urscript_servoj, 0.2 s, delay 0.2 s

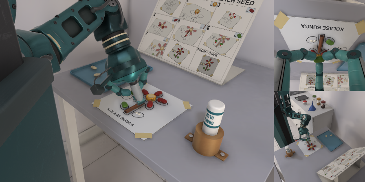R joints 22 -14 118 -34 -110 -49, 292 -160 51, 32 -22 -92, 88 43 21, 18, tips 0 -17 135, 15 9 135, -15 8 135. Torso joints 703. Base. Camera -205 -182 366, 85 3 -52, 5 -100 3
servoj([0.3799, -0.2390, 2.0602, -0.5950, -1.9130, -0.8556])
rq_move(225)
set_thumb([0.000, -0.017, 0.135])
set_index([0.015, 0.009, 0.135])
set_middle([-0.015, 0.008, 0.135])
set_torso([0.703])
set_base([0.000, 0.000, 0.0000])

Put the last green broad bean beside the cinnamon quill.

servoj([0.3860, -0.2581, 2.0577, -0.7119, -1.8553, -1.1783])
rq_move(250)
set_thumb([0.000, -0.015, 0.134])
set_index([0.012, 0.005, 0.133])
set_middle([-0.011, 0.004, 0.133])
set_base([0.000, 0.000, -0.0001])
